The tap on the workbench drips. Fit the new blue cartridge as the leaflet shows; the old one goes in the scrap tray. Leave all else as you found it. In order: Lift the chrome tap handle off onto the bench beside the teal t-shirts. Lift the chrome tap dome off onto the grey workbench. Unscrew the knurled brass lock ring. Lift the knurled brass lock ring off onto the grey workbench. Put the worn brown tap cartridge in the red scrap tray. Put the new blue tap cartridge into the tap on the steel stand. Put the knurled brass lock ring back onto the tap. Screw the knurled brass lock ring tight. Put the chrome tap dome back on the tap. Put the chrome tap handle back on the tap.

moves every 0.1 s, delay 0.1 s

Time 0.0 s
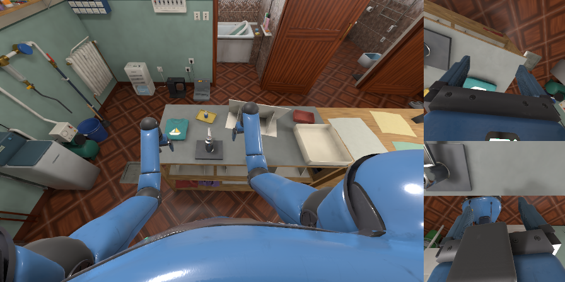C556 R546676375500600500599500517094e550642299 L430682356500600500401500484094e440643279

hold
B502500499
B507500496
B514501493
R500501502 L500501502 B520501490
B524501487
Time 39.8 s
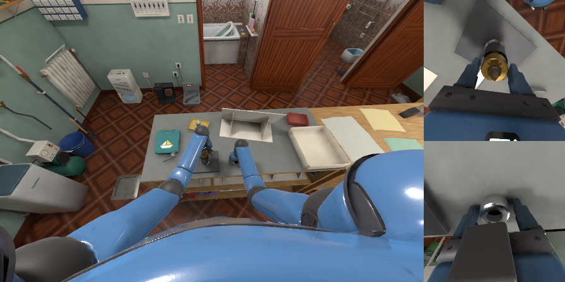C556 R543729359500600500599500517075e550649282 L489701360500600500412500453058e462638285

hold
L500500500500500500490
L500500500500500500490
L500500500500500500490
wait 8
L500500500500481500500
L500499500500461500500
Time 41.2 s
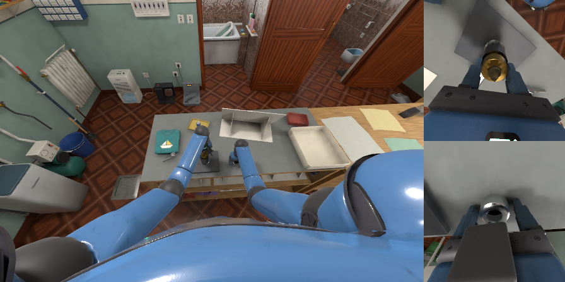C556 R543729359500600500599500517075e550649282 L489701360500600500414500449048e462638285

L500499500500455500500
L500499500499455500500
L501499500499454500500
L501499500500454500500
L501498501500454500500
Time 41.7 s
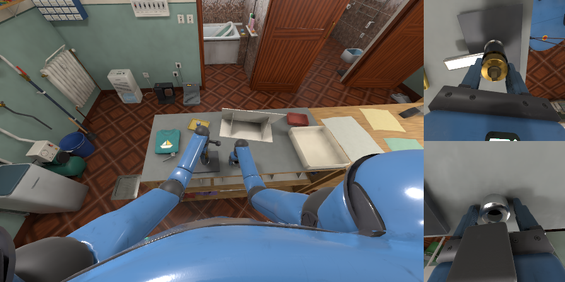C556 R543729359500600500599500517075e550649282 L489701360500600500483500401048e463638285

L500498501499454500500
L500498501500455500500
L500497500500455500500
L500497500500454500500
L500498500500457500500
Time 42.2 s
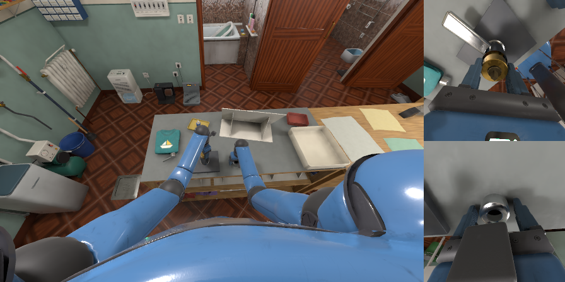C556 R543729359500600500599500517075e550649282 L489701360500600500564500423048e462637285

L500499500500474500500
L501499500500491500500
hold
hold
R500485500 L500480500
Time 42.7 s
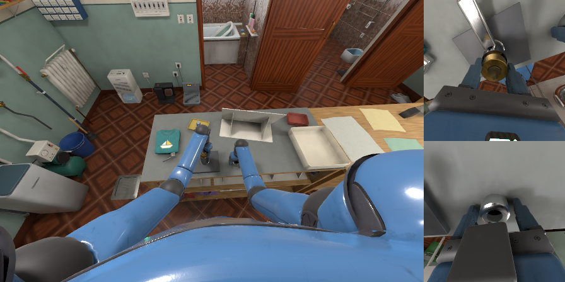C556 R543729359500600500599500517075e550649282 L489700360500600500586500448048e463637285

R499470500501500500473 L497462500
R493464500502499500500 L485463496
R486463500502497500500 L471475491
R475463500503495501500 L459490488
R467464501505494501500 L453506488
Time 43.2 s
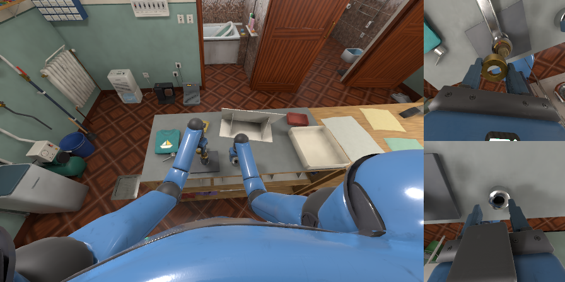C556 R539713359500600503598500520049e549650279 L480686358500600500585500448048e459639283

R464465502506493502500 L455523489
R464465502506493502500 L461534490500500500500
R464466502506493502500 L465539490
R464467502506493502500 L466540491
R460472502506492503500 L466540491
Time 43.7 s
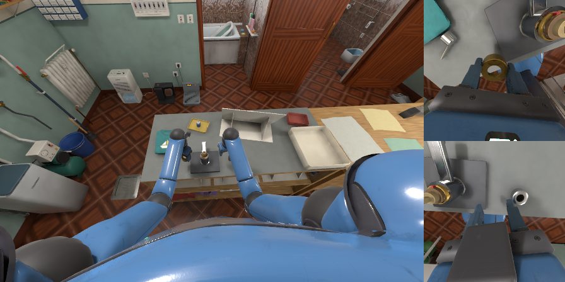C556 R520694360496599515595499532048e546650276 L458701353500600499585499448048e450645274

R455478502507491504500 L466540491
R452486502508491504500 L470540492
R452494502508491504500 L476539494
R458506502507492504500 L487531496
R467515501505493503500 L497521499
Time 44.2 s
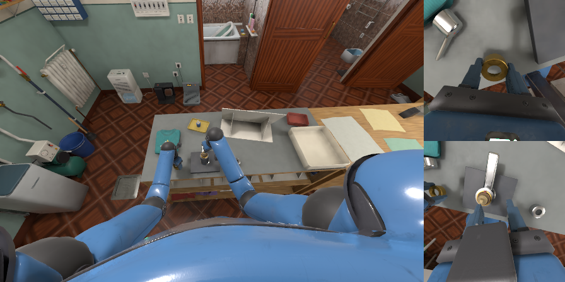C556 R495685361486595527588500547048e540649278 L442724349500600499585499448048e445647271

R482521500503496502500 L501514500
R496521500 L501510500
R501518500
R501513499 L500501500
R501507499
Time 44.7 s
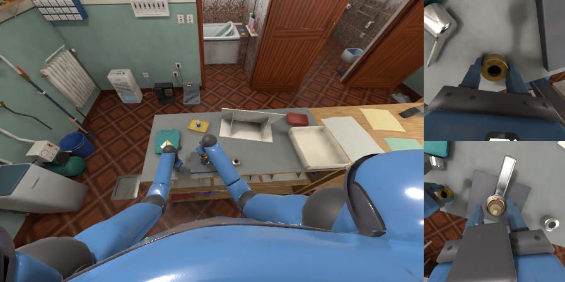C556 R487696362483594530586500551048e539650276 L442730349500600500585500448048e444646273

R500502500
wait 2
R500500500500500500460 L500501500500500500520
R500500500500500500460
R500500500500500500460
hold
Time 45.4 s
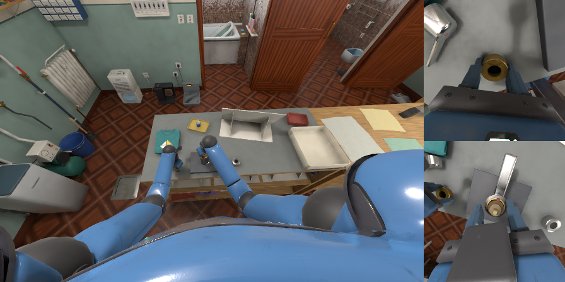C556 R488697362483594530586500551046e539650276 L442730349500600500585500448049e445646273

R500499500500500500461
R500499500
R500498500 L500497499
R500490500 L500486499
R500480500 L498474500
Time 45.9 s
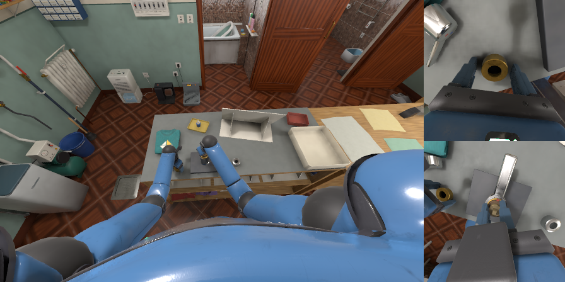C556 R488696361483594529586500551023e539650276 L442729348500600500585500448068e445646272

R500474499 L488467501
R502473501 L476465501
R513472509500503500500 L466466503
R525472519500506500500 L460468504
R534475526500508500500 L458470504
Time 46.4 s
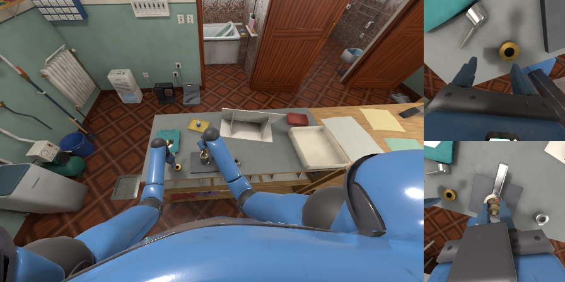C556 R492682364483594530587500549023e539649279 L430711350500600500585500448068e442647270

R540479529499510500500 L458470504
R542480530500510500500 L458469504
R542480530500510499500 L458469503
R542480529500510499500 L458469503
R541479529500510500500 L458469503
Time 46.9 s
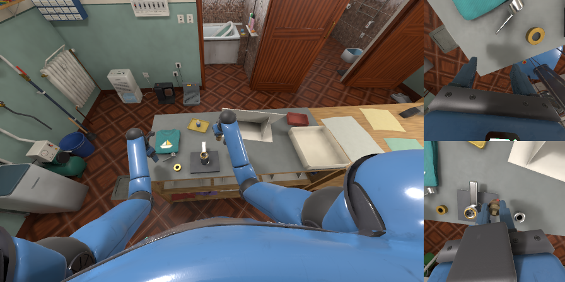C556 R514670380489594532595500532023e541646289 L407694351500600500585500448068e433644275

R541480529501510500500 L458469504
R541480530501510499500 L458469504
R542480530500510499500 L458470503
R542479529500510500500 L459470503
R541479529500509500500 L460470503
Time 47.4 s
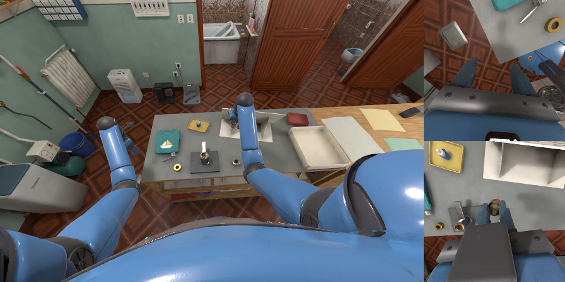C556 R537659397495594534599500514023e546639303 L383677353500600500585500448068e421636284

R541479529500509500500 L464473503
R540480527500510500500 L479484502
R535482524501509499500 L494495500
R522489514501505499500
R507496504
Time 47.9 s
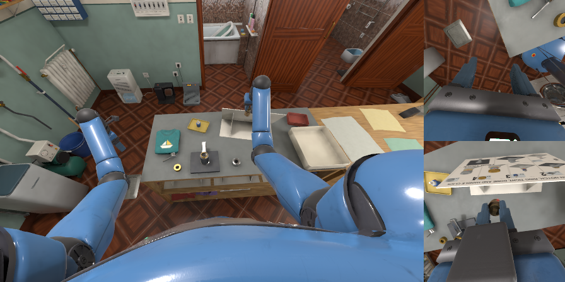C556 R558649411501594534600500497023e554627318 L371668354500600500585500448068e413629289

hold
hold
hold
hold
B501498500
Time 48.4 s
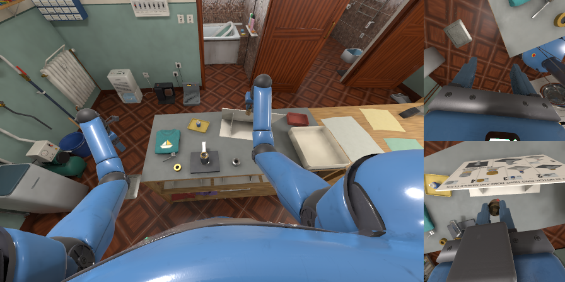C556 R558649412502594534600500497023e555626319 L371668355500600500585500448068e413629289

B503491498
B505481497
B508471496
R506502502 B511463494
B514455493
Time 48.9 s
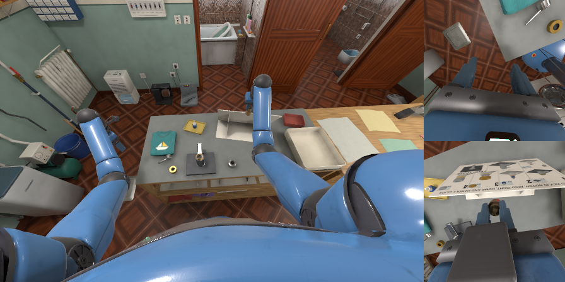C556 R558648412502594535600499497023e556627320 L372668355500600500585500448068e414629290

B516448492
B517443491
B518439491
B519437491
B519436490
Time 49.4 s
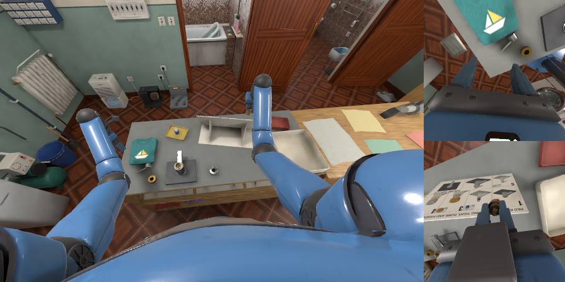C556 R558649412502594534600500497023e551626317 L372668355500600500585500448068e410629287

B518437490
B518439491
B517443491
B515448492
B513455493
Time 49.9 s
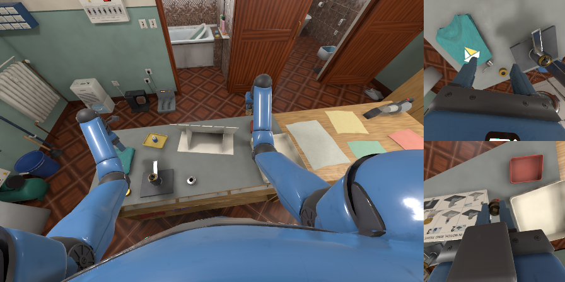C556 R558649412501594534600500497023e551626317 L371668354500600500585500448068e409629287

B511462494
B509471495
B506480497
B503490499
hold
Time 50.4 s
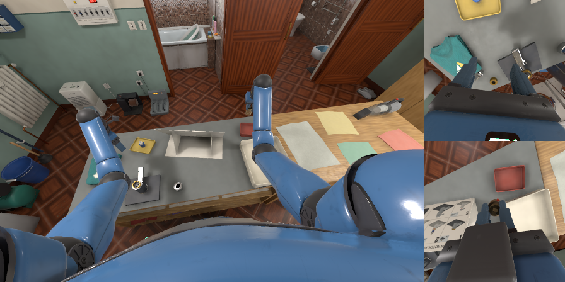C556 R557649412501594534600500497023e553626318 L371668354499600500585500448068e411629288

hold
hold
hold
hold
hold
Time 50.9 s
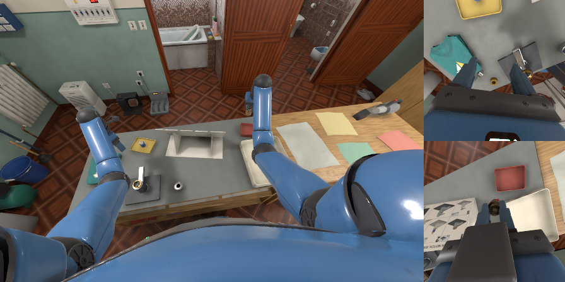C556 R558648412502594535600499497023e555626319 L372668355500600500585500448068e413629289

R501502500 L501501500
R499504499e500505500 L499505499e500505500
R498509499e500511500 L498511499e500511500
R499514499e500517501 L499516499e500517500
R500519500e500520500 L500519500e500520500
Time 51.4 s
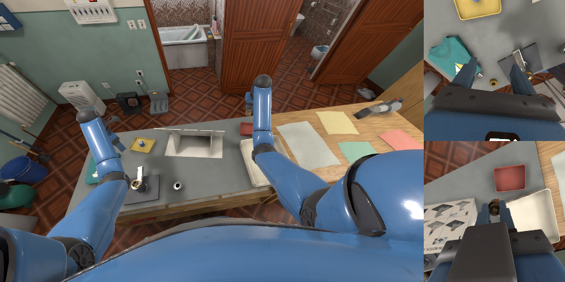C556 R558649412501594534600500497023e555626319 L371668355500600500585500448068e413628289

R501524501e500522499 L501523500e500521499
R501525500e500522499 L501524500e501521499
R501523499e500521499 L501523500e500521500
R500520499e500521500 L500521500e500520500
R499519499e500520500 L499520500e500520500
